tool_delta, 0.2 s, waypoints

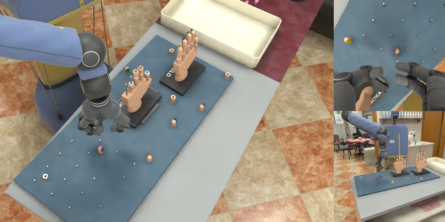R -140 999 525, 1 100 0, -100 1 0, 24, tips 0 -24 159, 15 23 161, -15 22 160. Camera 1101, 5 85 52, 100 -6 0

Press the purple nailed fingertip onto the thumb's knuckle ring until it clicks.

R524515532499500489501t500500500i500500500m500500500
